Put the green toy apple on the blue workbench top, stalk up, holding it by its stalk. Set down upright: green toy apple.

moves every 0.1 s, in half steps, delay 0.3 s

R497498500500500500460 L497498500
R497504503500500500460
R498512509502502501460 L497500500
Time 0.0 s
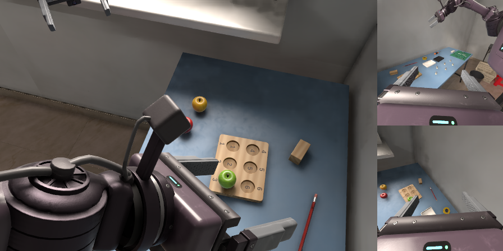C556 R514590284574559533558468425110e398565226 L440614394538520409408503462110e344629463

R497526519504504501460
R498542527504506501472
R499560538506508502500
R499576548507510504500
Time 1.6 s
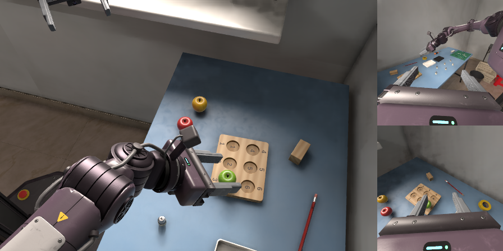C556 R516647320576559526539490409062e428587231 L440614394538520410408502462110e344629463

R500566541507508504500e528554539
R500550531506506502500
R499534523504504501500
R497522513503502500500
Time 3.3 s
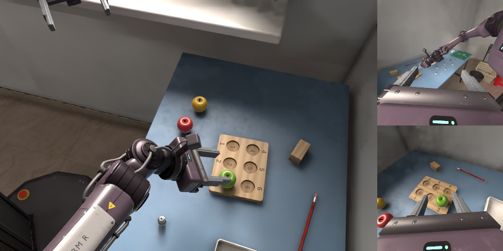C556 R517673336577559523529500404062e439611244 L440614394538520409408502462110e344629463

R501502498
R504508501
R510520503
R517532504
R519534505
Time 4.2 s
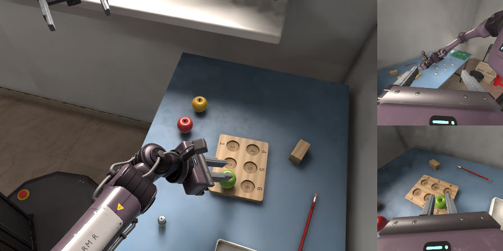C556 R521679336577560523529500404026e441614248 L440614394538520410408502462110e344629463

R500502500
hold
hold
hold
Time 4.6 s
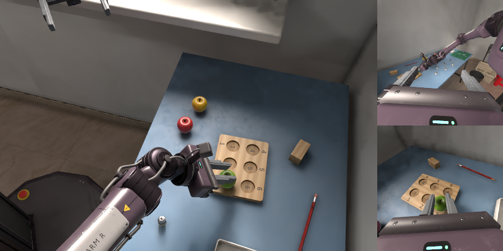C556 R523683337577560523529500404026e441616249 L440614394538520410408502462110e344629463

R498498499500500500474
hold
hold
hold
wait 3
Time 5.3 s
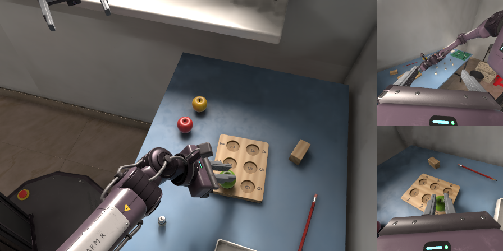C556 R523683337577560523529500404012e441616249 L440614394538520409408502462110e344629463

R498492499
R497482500
R497466500
R496456502
R493450502
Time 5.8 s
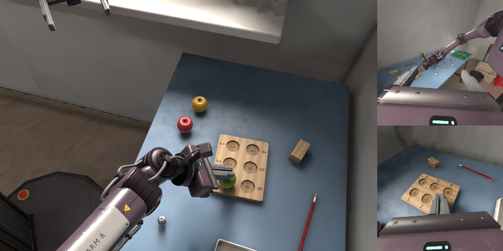C556 R523683337577560523529500404002e441616249 L440614394538520409408502462110e344629463

R490450502
R492462504
R495478503
R497490500
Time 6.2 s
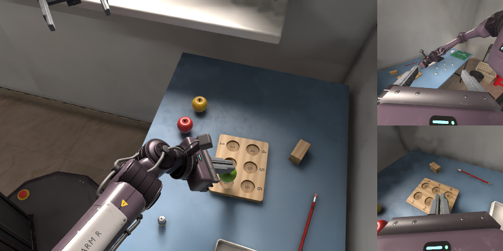C556 R522674337577560523529500404002e441613247 L440614394538520409408502462110e344629463

R497496500
hold
hold
R490498502
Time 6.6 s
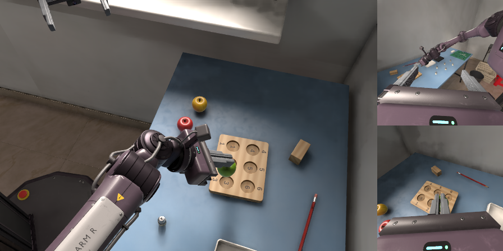C556 R521669338577560523529500404002e441612246 L440614394538520409408502462110e344629463

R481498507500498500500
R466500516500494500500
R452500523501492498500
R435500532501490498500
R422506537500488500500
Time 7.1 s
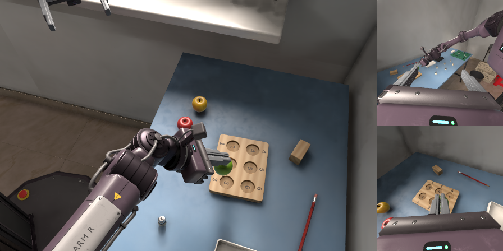C556 R518669339577560524530500405002e441612246 L440614394538520409408502462110e344629463

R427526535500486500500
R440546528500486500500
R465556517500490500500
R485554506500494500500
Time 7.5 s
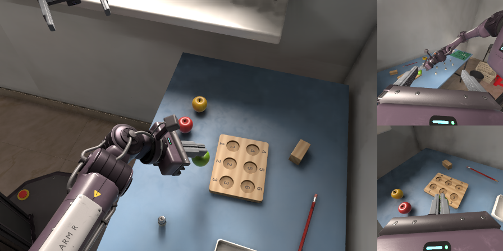C556 R504670346574560531538500408002e440612245 L440614394538520409407502462110e344629463

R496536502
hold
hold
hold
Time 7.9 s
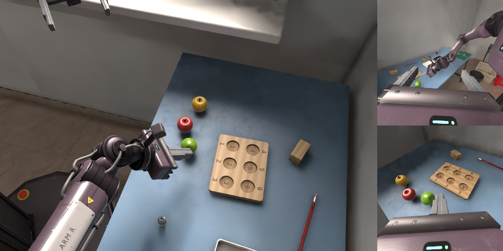C556 R498682349572560535544500410000e439617248 L440614394538520409408502462110e344629463

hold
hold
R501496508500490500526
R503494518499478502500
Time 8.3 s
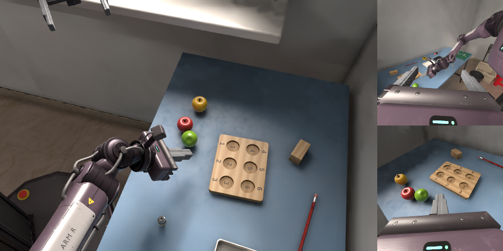C556 R498682350572560535544500410000e439618248 L440614394538520409408502462110e344629463

R505492522496470502500
R505490525496464502500
R504490527497462503500
R504490527499462502500
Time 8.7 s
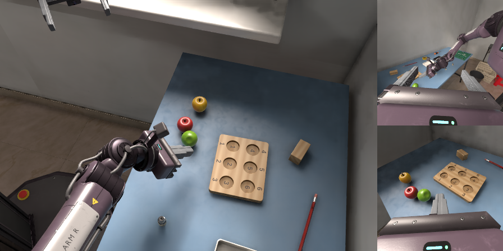C556 R498682352567561542554499416000e439616248 L440614394538520409408502462110e344629463

R504494527499462502500
R503496528497464503500
R504496529497464503500
R505498528497462503500
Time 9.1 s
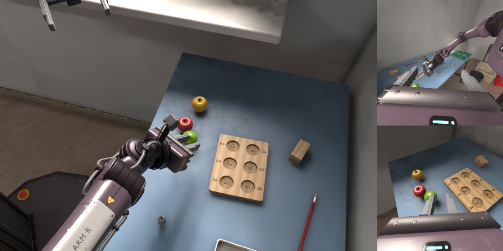C556 R500680358552562558575498434026e441613247 L440614394538520410408502462110e344629463

R504502527497462503500
R502504525496464502500
R501506524496464502500
R502506523499464502500
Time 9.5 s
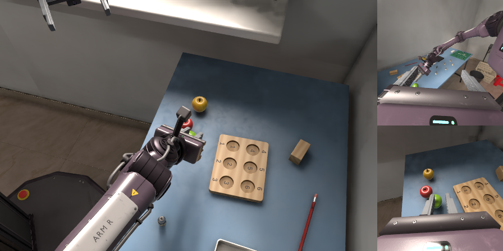C556 R501680365533565569591499458026e446612251 L440614394538520410408502462110e344629463

R502506520499472502500
R503504515499484502500
R501502508
R500500503500498500500
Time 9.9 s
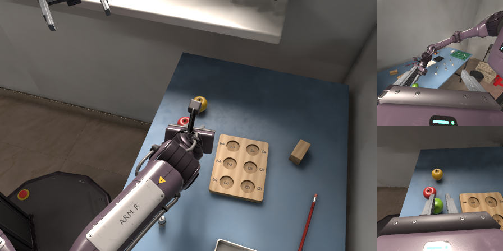C556 R502682370512566574599500484026e452613258 L440614394538520410408502462110e344629463

hold
hold
hold
R498508499
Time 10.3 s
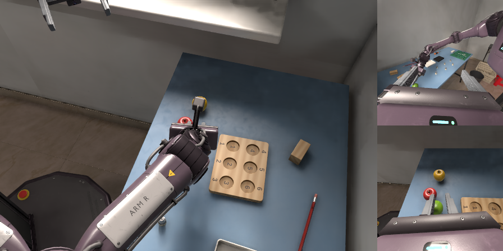C556 R502682372508567574599500489026e454613262 L440614394538520409408502462110e344629463

R498518499
R498518496
R498510496
R498502490
R497498485
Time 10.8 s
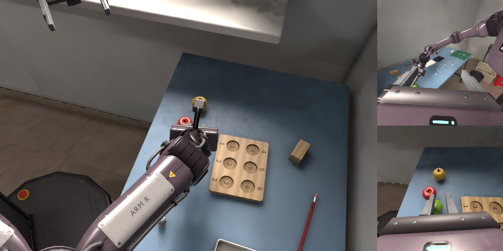C556 R502685372508567574599500489026e454614263 L440614394538520409408502462110e344629463

R495496478
R496496473
R496496471
R496498471
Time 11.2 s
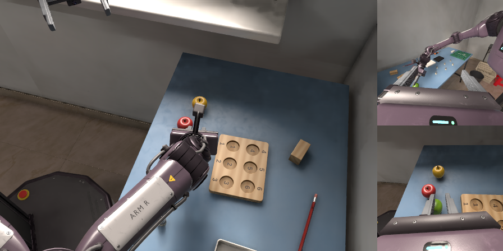C556 R502686370508567574599500489026e453614262 L440614394538520409408502462110e344629463

R497500472
R499502476
R497502482
R497500487
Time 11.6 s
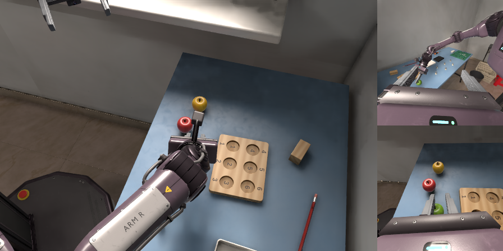C556 R502686364508567574599500489026e451612257 L440614394538520409407502462110e344629463

R496494492
R497486495
R498472496
R500466497
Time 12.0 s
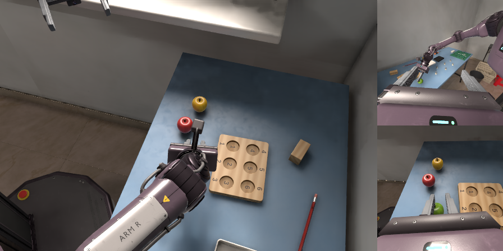C556 R502686360508567574599500489026e450611255 L440614394538520409408502462110e344629463

R498476499
hold
hold
hold
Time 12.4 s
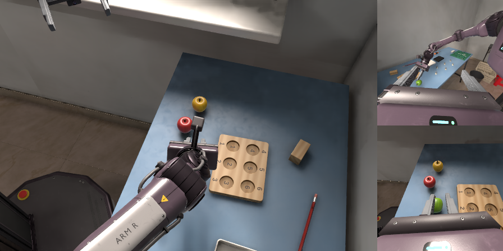C556 R502681359508567574599500489026e449609253 L440614394538520409408502462110e344629463

hold
hold
hold
hold
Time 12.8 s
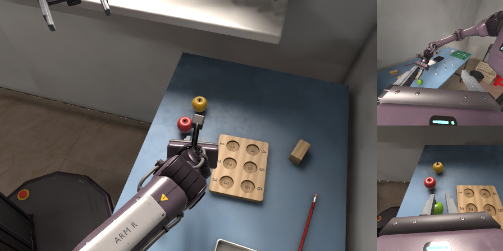C556 R502680359508567574599500489026e449608253 L440614394538520409408502462110e344629463

hold
hold
hold
hold
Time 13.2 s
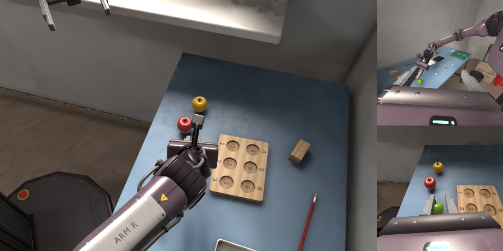C556 R502680359508567574599500489026e449608253 L440614394538520409408502462110e344629463

hold
hold
hold
hold
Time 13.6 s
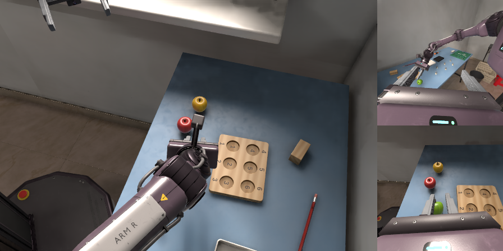C556 R502680359508567574599500489026e449608253 L440614394538520409408502462110e344629463

hold
hold
hold
hold
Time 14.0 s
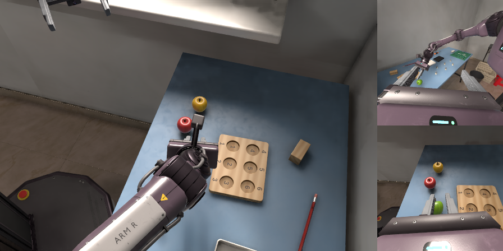C556 R502680359508567574599500489026e449608253 L440614394538520409408502462110e344629463

hold
hold
hold
hold
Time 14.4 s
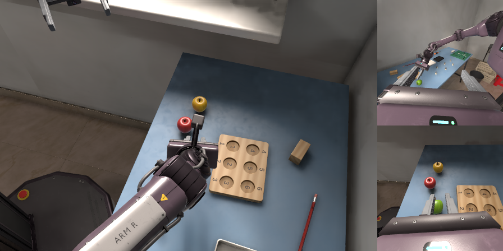C556 R502680359508567574599500489026e449608253 L440614394538520409408502462110e344629463

R496500505487498500500
R494502511476498501500
R494502513470498501500
R494504513466498503500
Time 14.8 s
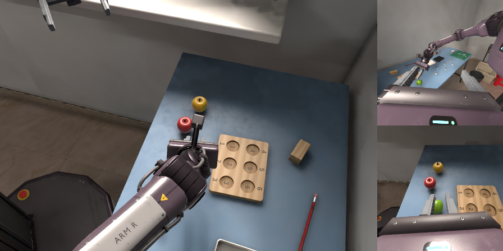C556 R501681359508568573599500489026e449608253 L440614394538520409408502462110e344629463

R494502513463498503500
R493502512463498503500
R492502509463498501500
R491502511463498501500
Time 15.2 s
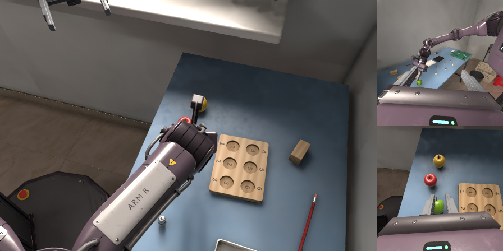C556 R501681362505583556600500491026e455607261 L440614394538520410408502462110e344629463

R493500512465498502500
R493502512463498503500
R492504509463498503500e525470599
R491508508465496502500e519462602
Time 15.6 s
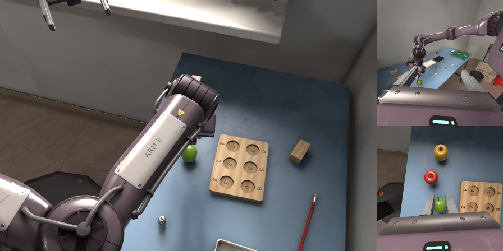C556 R499682365503595531600499493026e463605275 L440614394538520409408502462110e344629463

R492510504465496502500e509466601
R493514499465498502500e502472611
R495516493465498502500e492482613
R498516490466498500500e482486610
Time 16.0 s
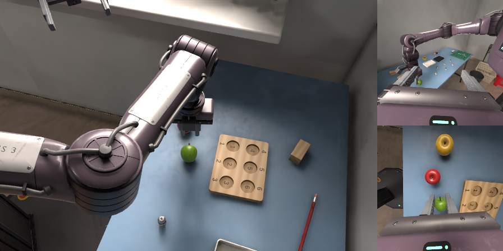C556 R498684367501600504600500495026e469599296 L440614394538520409408502462110e344629463

R496520489476500501500e479492576
R498522490490500500500e488504539
R499520489497500500500e493508518
R500516490e495504512
